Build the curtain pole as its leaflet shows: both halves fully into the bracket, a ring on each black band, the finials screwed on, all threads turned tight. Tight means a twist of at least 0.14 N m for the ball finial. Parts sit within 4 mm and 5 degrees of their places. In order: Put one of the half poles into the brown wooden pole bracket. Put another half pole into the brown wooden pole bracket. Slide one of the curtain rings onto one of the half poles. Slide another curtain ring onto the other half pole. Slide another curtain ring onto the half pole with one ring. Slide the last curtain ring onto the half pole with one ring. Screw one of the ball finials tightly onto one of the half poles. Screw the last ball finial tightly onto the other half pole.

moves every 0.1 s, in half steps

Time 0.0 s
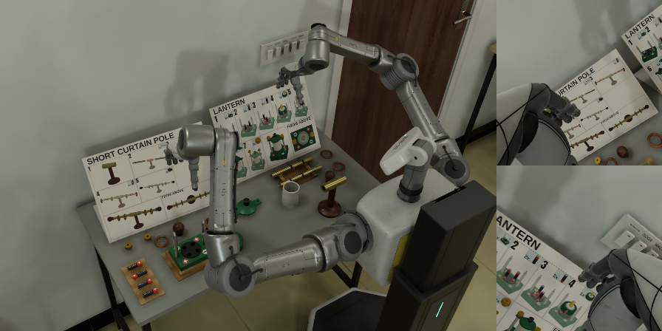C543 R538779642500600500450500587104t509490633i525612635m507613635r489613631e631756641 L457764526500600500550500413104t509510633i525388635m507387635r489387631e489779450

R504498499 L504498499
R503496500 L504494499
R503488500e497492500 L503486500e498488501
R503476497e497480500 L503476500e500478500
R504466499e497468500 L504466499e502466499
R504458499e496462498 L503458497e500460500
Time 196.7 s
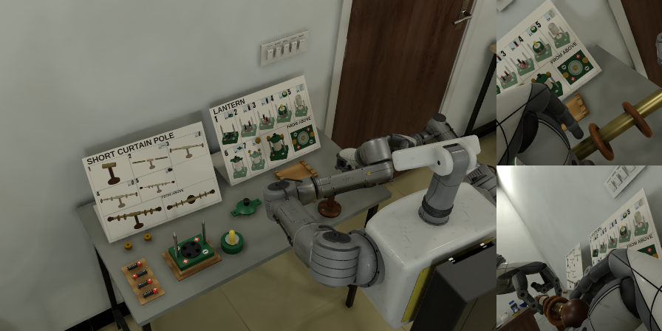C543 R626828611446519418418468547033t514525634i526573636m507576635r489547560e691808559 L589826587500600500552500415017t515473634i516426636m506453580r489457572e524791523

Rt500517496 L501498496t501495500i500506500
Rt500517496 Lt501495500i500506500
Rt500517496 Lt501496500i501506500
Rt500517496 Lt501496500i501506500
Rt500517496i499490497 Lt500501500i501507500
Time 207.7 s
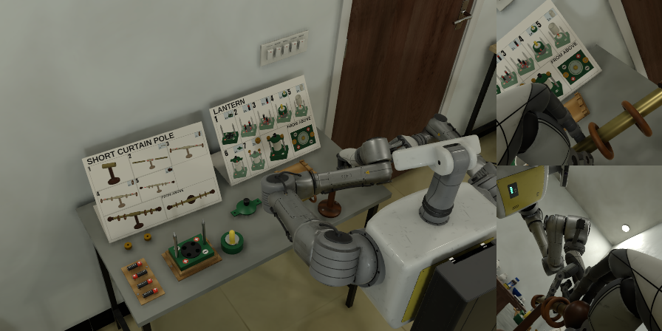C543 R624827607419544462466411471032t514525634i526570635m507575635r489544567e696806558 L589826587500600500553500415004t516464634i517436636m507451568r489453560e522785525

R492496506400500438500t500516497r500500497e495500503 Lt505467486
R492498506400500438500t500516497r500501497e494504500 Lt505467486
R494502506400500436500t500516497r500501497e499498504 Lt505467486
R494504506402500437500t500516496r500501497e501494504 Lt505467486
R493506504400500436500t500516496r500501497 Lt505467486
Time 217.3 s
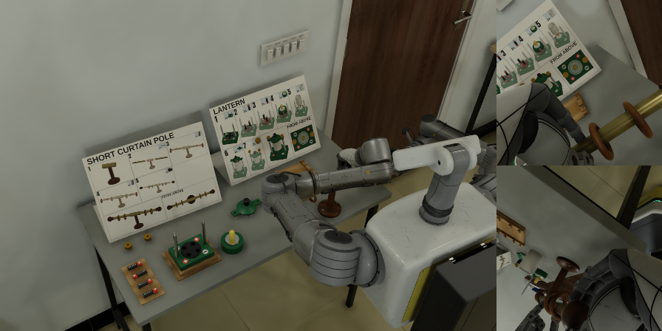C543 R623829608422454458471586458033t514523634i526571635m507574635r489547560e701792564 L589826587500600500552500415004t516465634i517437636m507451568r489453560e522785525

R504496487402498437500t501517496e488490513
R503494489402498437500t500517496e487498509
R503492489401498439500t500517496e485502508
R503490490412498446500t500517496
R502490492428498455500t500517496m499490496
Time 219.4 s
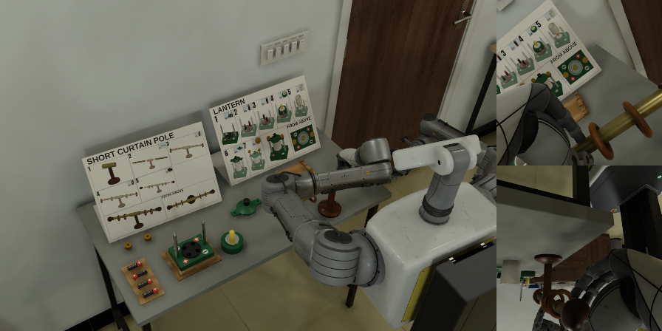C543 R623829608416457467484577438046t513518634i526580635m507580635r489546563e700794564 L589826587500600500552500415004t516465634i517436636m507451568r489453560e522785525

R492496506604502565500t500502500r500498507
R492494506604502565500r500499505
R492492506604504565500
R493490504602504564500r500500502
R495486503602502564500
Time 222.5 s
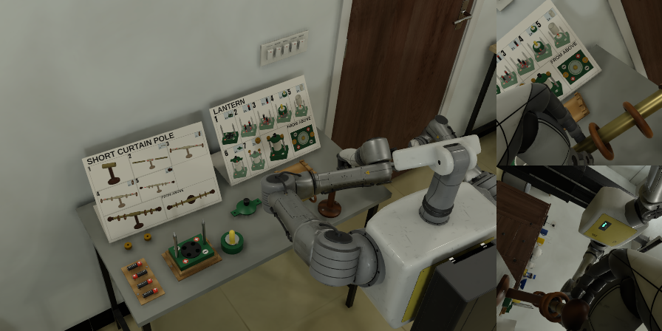C543 R624828607401508492505469405039t514523634i526578635m507577636r489543571e691813555 L589826587500600500552500415004t516465634i517437636m507451568r489453560e522785525

Rt500498500i500496500m500495500
R499494496497500497500i500496500m500494500
R499494496491500495500i500496500m500499499
R499494496483500488500i500496500
R499492498467500479500i500496500
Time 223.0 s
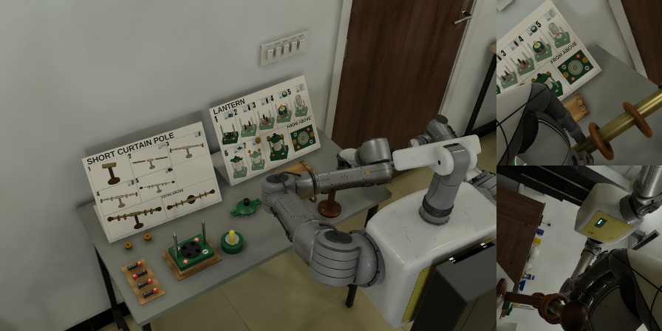C543 R624828607401511490505464407037t514520634i526573635m507574636r489543571e692812555 L589826587500600500552500415004t516465634i517436636m507451568r489453560e522785525

R498490499451500468500i499498500e509482513
R498488501428500455500t501508499m500497500r500500499e512474516
R495488503410500444500t501515498i499496499m500494499r500500497e512472516
R495488503401500439500t502520496i499493497m500492497e510472516
R494490505400500436500t501517497i499492498m500491497r500500497e505480512
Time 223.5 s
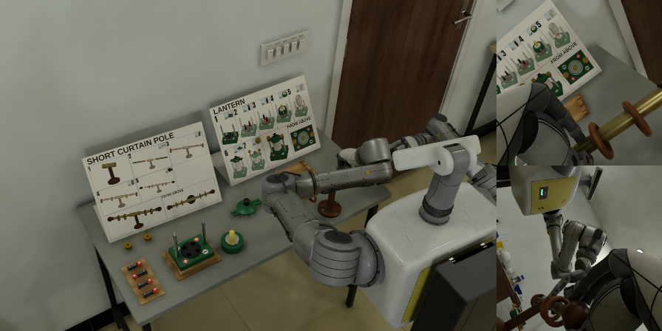C543 R623827607413540471478416450033t514523634i526571635m507574635r489543569e696806558 L589826587500600500553500415004t516464634i517436636m507451568r489453560e522785525

R492492506400500436500t501518496i499491498m500489497r500500497e498494506
R492496506400500436500t501517496r500500497e493504502
R491498508400502438500t501517496r500500497e494504500
R492500506400502436500t501518496r500501497e498500501
R493504504400502436500t501518496r500501497e503494505
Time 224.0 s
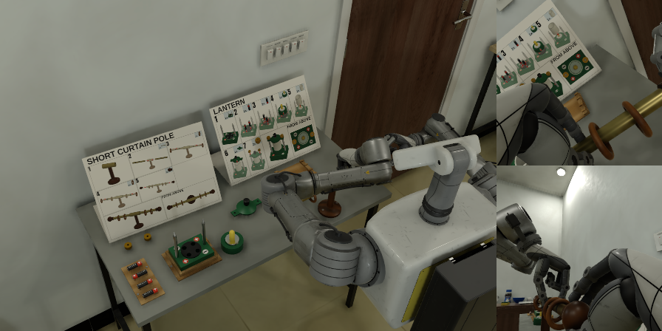C543 R623827608437538432431432526032t514523634i526570635m507573635r489544564e696806558 L589826587500600500553500415004t516464634i517436636m507451568r489453560e522785525

R494506505400500436500t501518496i498493498r500501497
R495508503400500436500t501518496
R496510501400500436500t501518496r500501498e503482509
R496510499402500437500t501518496e503480509
R499510496402500437500t501518496r500502499e506472516
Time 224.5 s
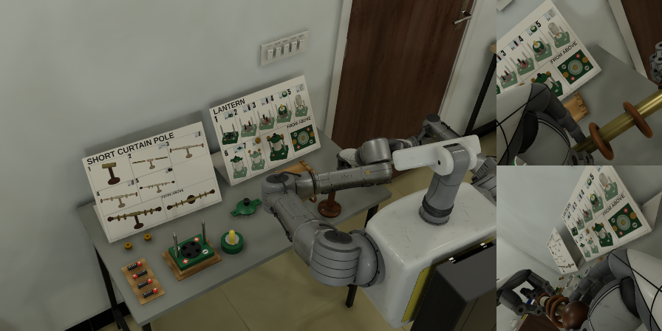C543 R622827609448501415415508552032t514523634i526570635m507573635r489545561e698801560 L589826587500600500552500415004t516465634i517436636m507451568r489453560e522785525

R500510494401500434500t501518496
R500510492401500434500t501518496
R503508490402498437500t501518496e494484513
R503506489400498436500t501518496m499490496
R504504487400498436500t501518496
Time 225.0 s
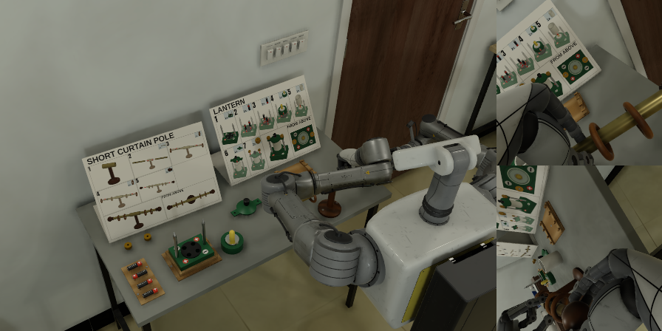C543 R622829608437460433442581506032t514523634i526570635m507573635r489547560e700794563 L589826587500600500552500415004t516465634i517437636m507451568r489453560e522785525

R504500487402500437500t500518496
R504498487400498436500t500518496e490486512
R504496487400498436500t500518496
R504494487400498436500t500518496e489498507
R503492489401498439500t500518496e489506501 Lt508467485i506531484
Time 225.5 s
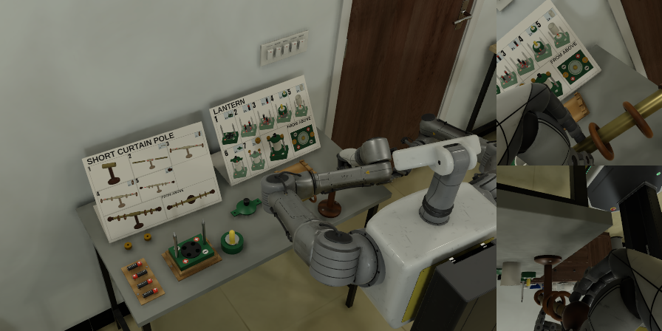C543 R623829607410462477493564424032t514523634i525570635m506573635r489547560e701790565 L589826587500600500552500415004t516465634i517437636m507451568r489453560e522785525

R503490490414498447500t500518496e486508504
R500492492428498455500t500518496i499493498
R500492494447498467500t500518496
R500494494463498478500t500518496
R499494496481498488500t500518496
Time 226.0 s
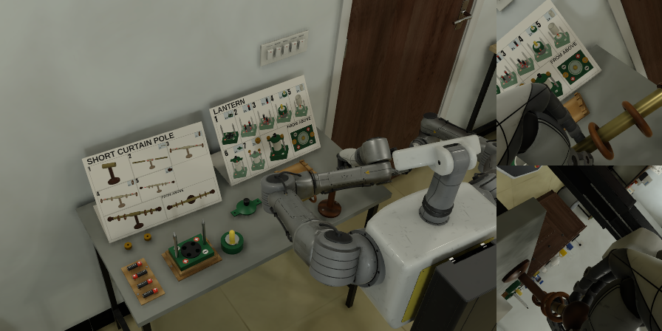C543 R623829607401488491507510401032t514523634i526570635m506573635r489547560e700789566 L589826587500600500552500415004t516464634i517436635m507451568r489453560e522785525

Rt500518496
R499496496500500500500t499518496
R499498496t499518496
Rt499513498i499495499m500492498
R499496498504500501500t500504499i500498499m500497499
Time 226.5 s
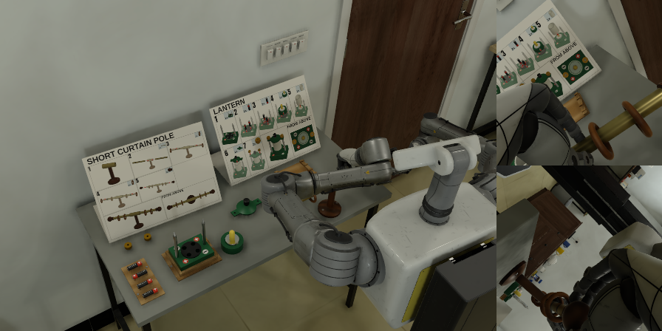C543 R623829607401489491508507401032t514523634i526570635m506573635r489547560e700789566 L589826587500600500552500415004t516464634i517436635m507451568r489453560e522785525

R499494498509500505500t500499500i500501500m500501500
R499494498521500513500
R499496498537500524500i500501500m500501500
R498500501563500540500t500499500i500501500m500501500
R495504503588502554500t500498500i500503500m500503500
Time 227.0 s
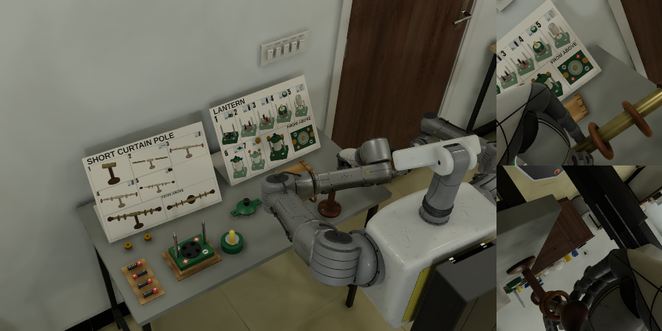C543 R623828607404475486504535406037t514521634i526573635m506575635r489547560e700791565 L589826587500600500552500415004t516464634i517436635m507451568r489453560e522785525

R493504504602502562500t499495500i500508500m500507500r500499503
R492502506604502563500t499496500i499510500r500499505e495526490
R491500508604502563500t500499500i500507500r500499506
R491496508604502565500t500502500i500502500r500499506
R492494506604502565500t501503500r500499505
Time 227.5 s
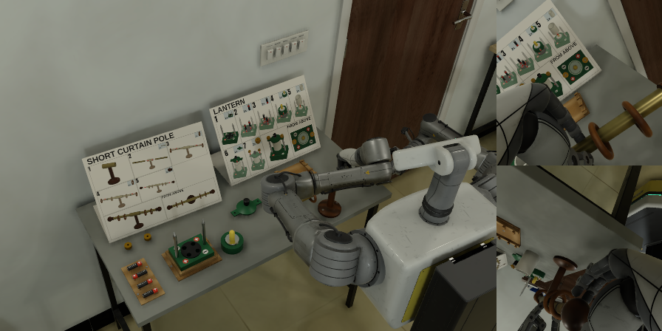C543 R622829608426454451465589470048t513517634i526582636m506582635r489545567e699798561 L589826587500600500552500415004t516464634i517436635m507451568r489453560e522785525

R492490506604502565500r500498504
R493490504602502562500r500499503
R493488502602502564500e480530490
R496486501602502564500r500500501
R498484499604500565500
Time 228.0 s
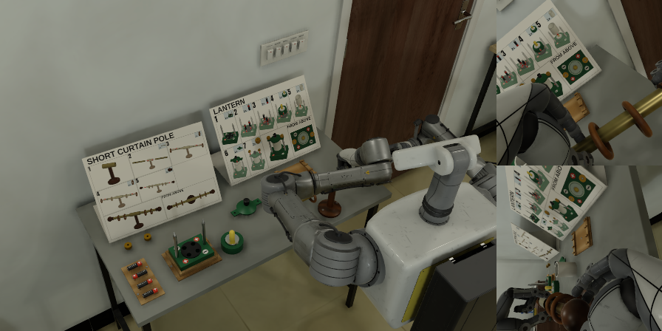C543 R622828609446482418422548541046t513520634i526582636m506582635r489544571e696807557 L589826587500600500552500415004t516464634i517436635m507451568r489453560e522785525

R499484496604500565500
R500486494604500565500
R501486490601500566500
R502488488601500566500
R503490489602500564500e467520498
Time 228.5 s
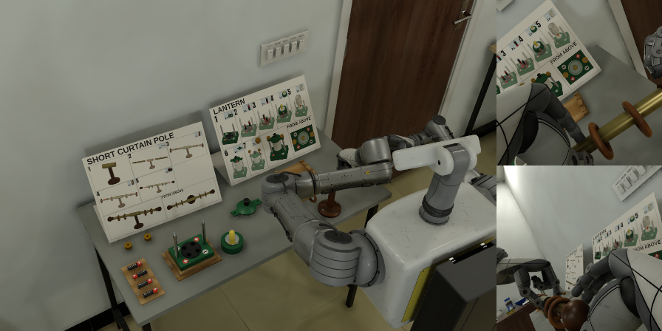C543 R623827608442529424422455542046t513520634i526582636m506582635r489544571e689816553 L589826587500600500552500415004t516464634i517436635m507451568r489453560e522785525

R504492487602498564500e468514503
R505494485604498565500
R505498485604498565500e472508504
R504500487604498565500e493492510
R504502487604498565500e506482516
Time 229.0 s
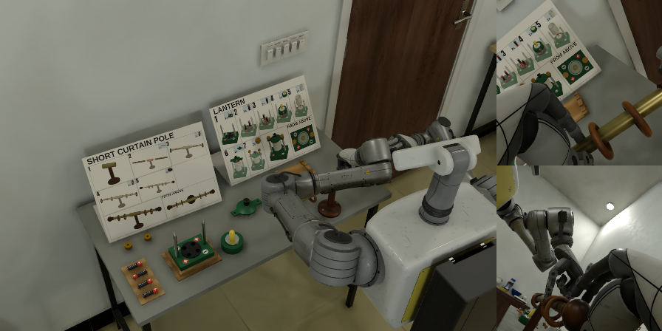C543 R623827607419545462464411473046t513520634i526582636m506582635r489544571e685819552 L589826587500600500552500415004t516464634i517436635m507451568r489453560e522785525

R503504489602498562500e512478516
R503506489600498562500e514476517
R503506490590498554500e514478517
R500506494574498545500e514476517
R499502496553498533500e512478516
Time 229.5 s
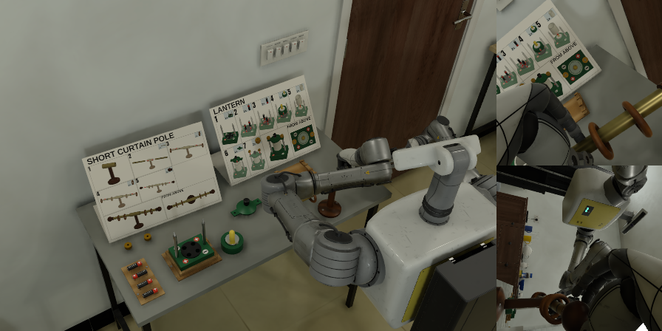C543 R623828607402517489501453412046t513520634i526582636m506582635r489544571e689815554 L589826587500600500552500415004t516464634i517436635m507451568r489453560e522785525

R499500496537498522500e507482512
R499500496520500510500
hold
hold
R499496498
Rt500502500i500498500m500498500
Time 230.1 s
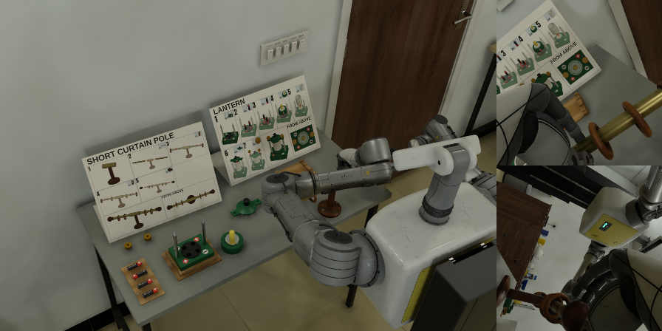C543 R623828607401509491505469405046t513520634i526582636m506582635r489544571e691813555 L589826587500600500552500415004t516464634i517436635m507451568r489453560e522785525

Rt501505500i500495500m500495500
Ri500495500
R499496498t500500499i500494500m500495500
R499496498498500499500t500499500i500494500m500495500
R499496496496500499500i500494500m500495500
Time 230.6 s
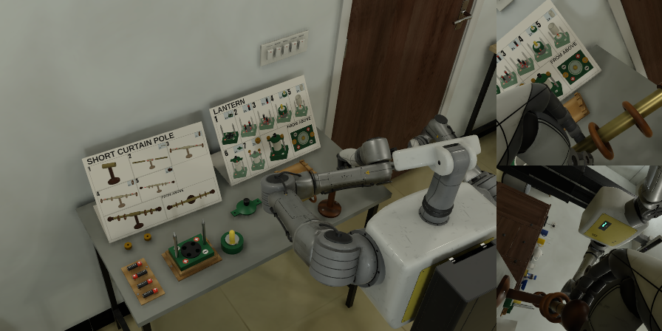C543 R623828607401509491505468405037t514521634i526574636m506575636r489544571e691813555 L589826587500600500552500415004t516464634i517436635m507451568r489453560e522785525

R499496496495500496500i500494500m500494500
R499494496491500495500t500504499i500498499m500499499
R499492498484500491500t501512498i499497499m500497498r500500498
R498492499468500480500t502519496i499495498m500494497r500500497
R498490499451498468500t501519496i498492498m500492497r500500497e506478516
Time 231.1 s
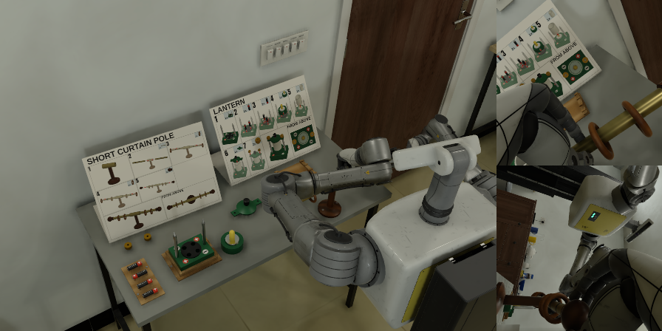C543 R623828607402518488501451413034t514523634i526572635m507574635r489544569e691812555 L589826587500600500552500415004t516464634i517436635m507451568r489453560e522785525

R498488499428498455500t501518497i499490498m500490497r500500497e509474517
R496488501412500444500t501517497r500500497e512472516
R495488503403500439500t501517497r500500497e510472516
R494490505401500439500t501518496m499491497r500500497e508476515
R492492506403500439500t501518496r500501497e502488509
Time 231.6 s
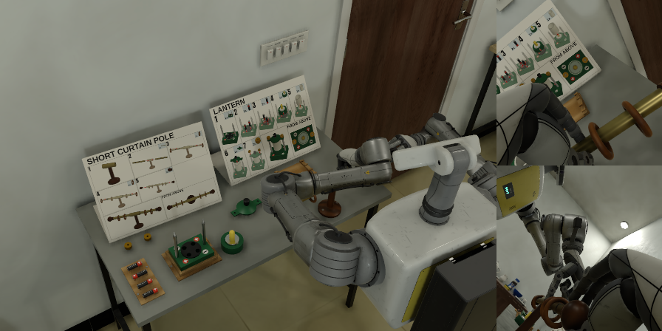C543 R623827607420544460465410473033t514522634i526571636m507573635r489544565e695805559 L589826587500600500552500415004t516464634i517436635m507451568r489453560e522785525

R492496506403500439500t501518496r500501497e495500503
R492498506404500437500t501518496r500501497e494504500
R492500506404500437500t501518496e498500501
R492502506404502437500t501518496r500501498e499498502
R494506505404502437500t501518496m500492497e503490505
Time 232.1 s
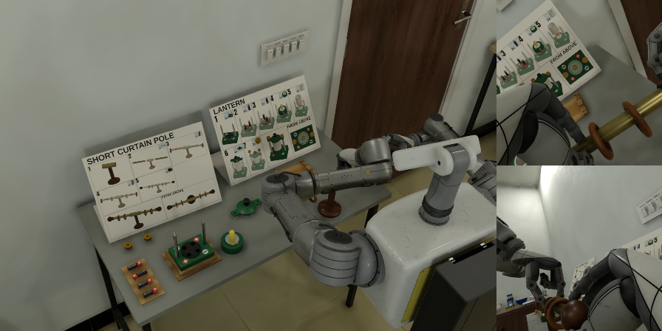C543 R622827608442530424423450539033t514523634i526571636m506573635r489545561e696805559 L589826587500600500552500415004t516464634i517436635m507451568r489453560e522785525

R495508503404502437500t501518496r499502499
R496508501402500437500t501518496
R496508499402500437500t501518496e505480512
R499510498402500437500t501518496
R499510496404500437500t501518496
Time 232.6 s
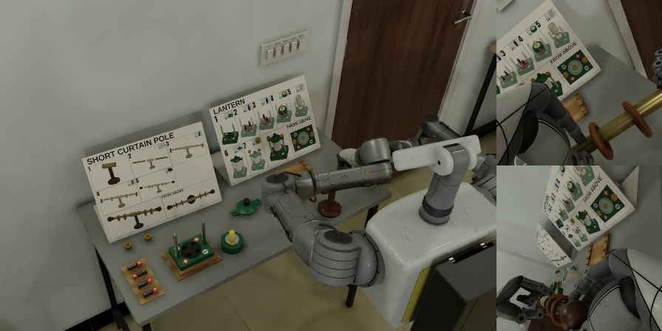C543 R622828609447485416419538544033t514523634i526571636m507573635r488547560e698800561 L589826587500600500552500415004t516464634i517436635m507451568r489453560e522785525

R500508494404498437500t501518496
R500506492404498437500t501518496
R503506490405498436500t501518496
R503504489405498436500t501518496
R504502487404498437500t501518496
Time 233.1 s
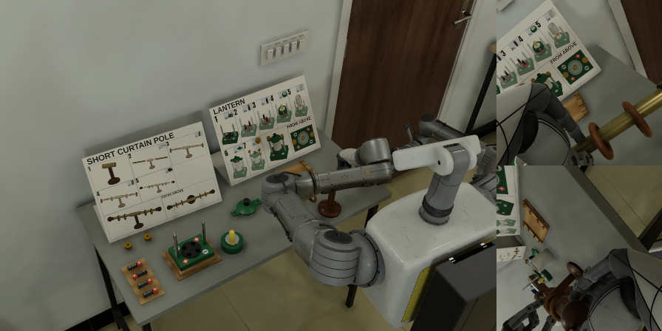C543 R622829608430455445457588482033t514523634i526571636m507573635r488547560e700793564 L589826587500600500552500415004t516464634i517436635m507451568r489453560e522785525

R504500487404498437500t501518496
R506498487404498437500t501518496e489496507
R506494487404498437500t501518496e490502505
R505494485405498440500t501518496i498491497e488506505
R503492489419498448500t501518496e487500509
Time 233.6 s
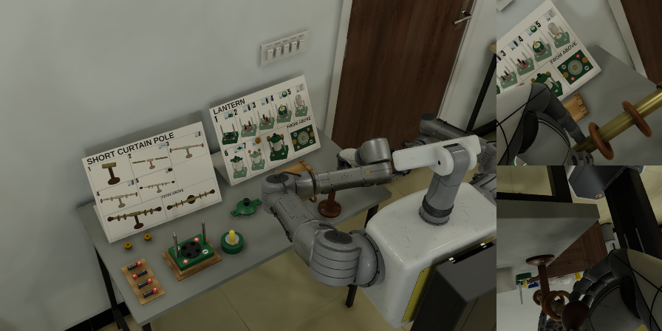C543 R623829607408467481498553416033t514523634i526570635m507573635r488547560e700790566 L589826587500600500552500415004t516464634i517436635m507451568r489453560e522785525

R502492492435498459500t501518496e484496510
R502492494449498468500t501518496i498492498e484494512
R502492494456498474500t501518496e483494514 Lt506468486i507533484
R502494494465498479500t501518496
R499494496472500483500t501518496i499493498
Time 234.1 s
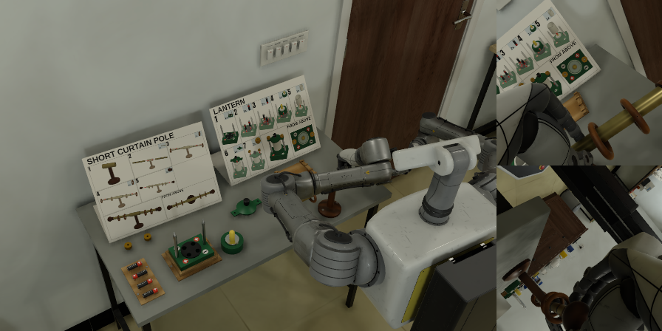C543 R623829607402486490508514401033t514523634i526570635m507573635r488547560e699787567 L589826587501600500552500415003t516463633i517435636m507451568r489453560e522785525

R499496496482500490500t501518496
Rt501518496 Lt506470487
Rt501518496
Rt501518496
Rt501514497i499495498m500493498
R501494496502500501500t500505499i500498499m500498499
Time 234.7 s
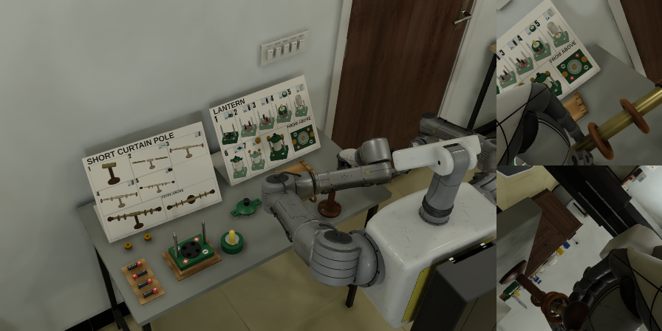C543 R623829607401488491508509401033t514522634i526569635m507573635r488547560e699787568 L589826587501600500552499415003t516463633i517435636m507451568r489453560e522785525

R501494496504500501500t500499500i500501500m500501500
R501494496509500505500
R501496498517500512500i500501500m500501500
R498500499549500532500t500500499i500501500m500501500
R495504503582502552500t500498500i500503500m500503500
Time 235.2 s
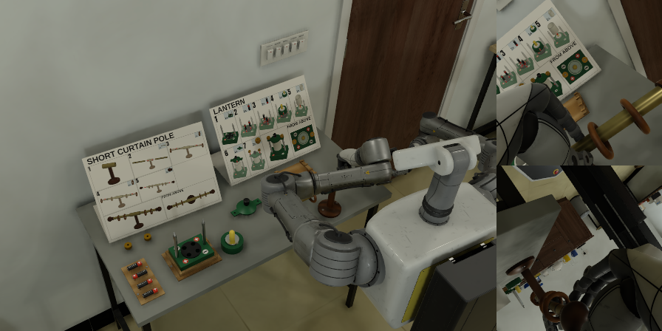C543 R623828607404475486505535407038t514520634i526572635m507576635r488547560e700788567 L589826587500600500552500415003t516463633i517436636m507451568r489453560e522785525

R493506504602502562500t499495500i499508500m500506500r500498503
R492506506604502563500i499511500r500499505
R491502508604502563500t500499500i499508500r501499506e493528489 Lt505469487i507533483
R491500508602502562500t500502500i500503500r501499506e493526489 Lt505469487
R492496506591502557500t500503500r500499505 Lt505469487
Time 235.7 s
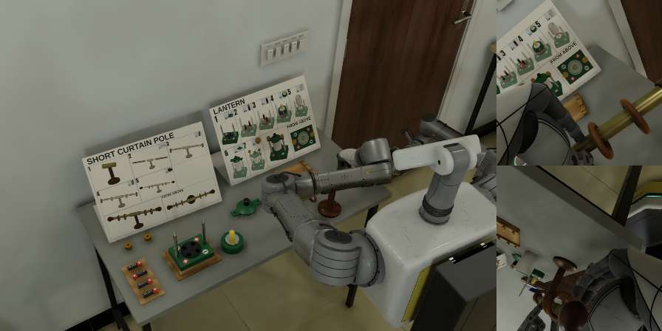C543 R623829608426455450466589470048t513518634i525582635m507581635r489545567e700795563 L589826587500600500552500415004t516464634i517436636m507451568r489453560e522785525

R493496504576502546500t500503500r500498504 Lt505469486
R495496503555502533500r500499503 Lt505469486
R496494499535500521500 Lt505469486
R497494497517500512500 Lt505469487
Lt505469487
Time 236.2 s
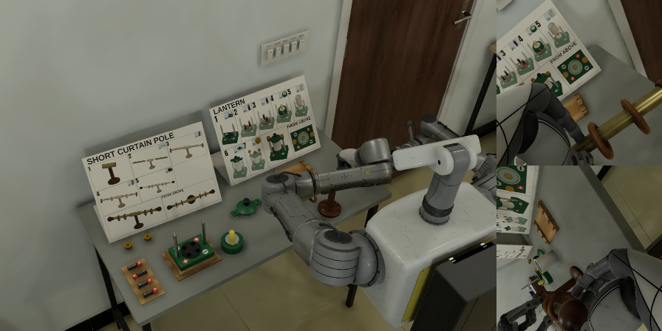C543 R622829608436460435446584502046t513519634i526582635m507581635r489544571e699800561 L589826587500600500552500415004t516464634i517436636m507451568r489453560e522785525

Lt505469487
Lt505469486
Rt500501500i500498500m500498500 Lt505469486
Rt501505500i500495500m500495500 Lt505469486
Lt505469486
R499496498t500499500i500495500m500495500 Lt505469487
Rt500498500i500495500m500495500 Lt505469487
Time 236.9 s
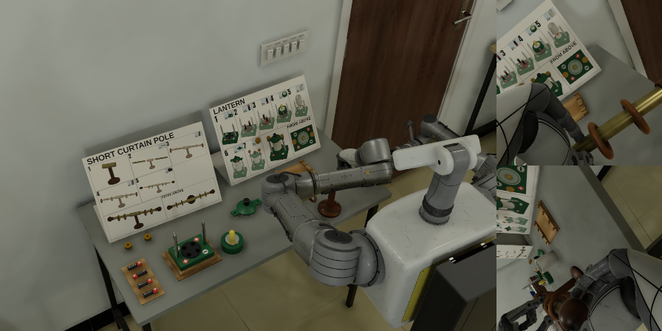C543 R622829609436460435446584502038t514521634i526576635m507575635r489544571e699800561 L589826587500600500552500415004t516464634i517436636m507451568r489453560e522785525

Ri500495500m500495500 Lt505469487i507533483
Ri500495500m500495500 Lt505469487
R498496499i500495500m499500500 Lt505469486
R498496499498500499500t500502500i500499500m500499500 Lt505469486
R499496498496500499500t501514498i499496499m500495498r500500499 Lt505469486
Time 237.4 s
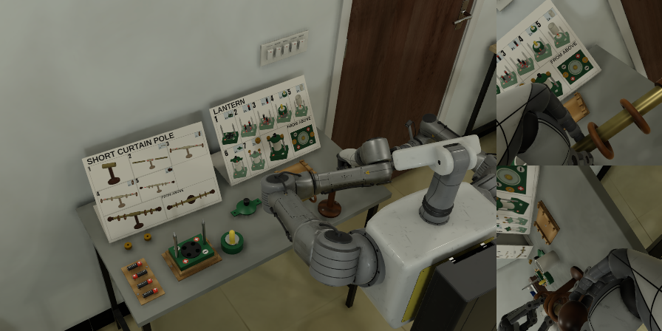C543 R622829609435459435446584501037t513519634i526572636m507573636r489544571e698800561 L589826587500600500552500415004t516464634i517436636m507451568r489453560e522785525

R499496498495500496500t502523495i499491497m500490496r500500497 Lt505469486
R499498498492500493500t502523495i499490497m499489496 Lt505469487
R499500498486498492500t502522495i498488497m499488496r500500497 Lt504469487
R499502496477498487500t502522495r500500497 Lt504469487
R500502494468500480500t502523495i498487497r500500497 Lt504469487
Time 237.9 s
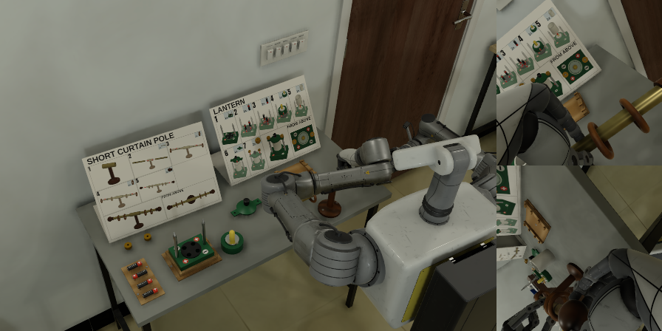C543 R622829609433456441453587489033t514522634i526571636m506570635r489544567e698799562 L589826587500600500552500415003t516463634i517436636m507451568r489453560e522785525

R500502494465500477500t502527494i498487496m500488496r500500497 Lt504469487
R500502492465498477500t503530492i498486495m500487495r500501497 Lt504470487
R500502492463498476500t503531491i497485495m500486495r500501497 Lt504470487
R500500492464498474500t503532491i497486495r500501497 Lt504470488
R502498494465498477500t503532491 Lt504470488i507534483
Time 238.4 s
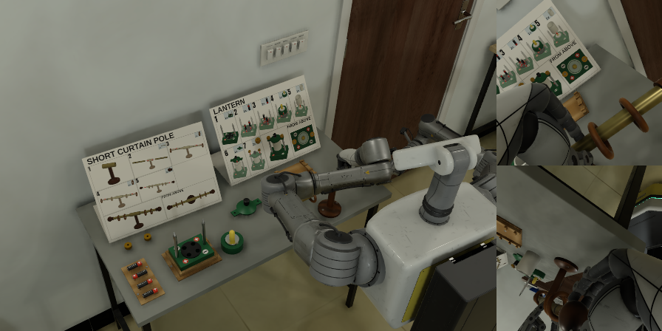C543 R622830609423454455471587461032t514522634i527569635m507570635r489545562e698797563 L589826587501600500552499415003t516463633i517435636m507451568r489453560e522785525

R502498494469498478500t503532491r500501498 Lt504471488
R500498494472498481500t503532491 Lt504471488
R499498496476498484500t503532491r500501499e488488513 Lt503471488
R501500496479498485500t503533490m499487495 Lt504471488
R501500496485498489500t503532491 Lt503471488
